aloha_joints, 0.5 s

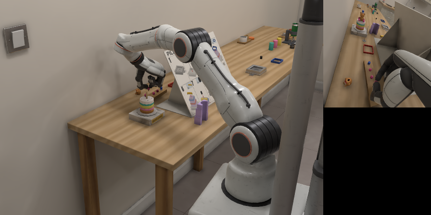R joints 24 48 60 -66 86 93, 675 -440 57, 17 -13 -98, -58 -82 0, 0, tips 24 52 155, 26 78 157, 9 62 97, -14 58 87, -30 57 79. Torso joints 404. Base. Camera -162 971 744, 43 -79 -43, -88 -48 0
[0.426, 0.839, 1.054, -1.155, 1.505, 1.627, 0.00, 0.024, 0.052, 0.155, 0.026, 0.078, 0.157, 0.009, 0.062, 0.097, -0.014, 0.058, 0.087, -0.030, 0.057, 0.079, 0.404, 0.000, 0.000, 0.000]

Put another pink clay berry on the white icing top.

[0.443, 0.658, 1.184, -1.044, 1.260, 1.389, 0.00, 0.024, 0.055, 0.154, 0.026, 0.076, 0.156, 0.009, 0.062, 0.098, -0.014, 0.058, 0.087, -0.030, 0.057, 0.079, 0.404, 0.000, 0.000, 0.000]
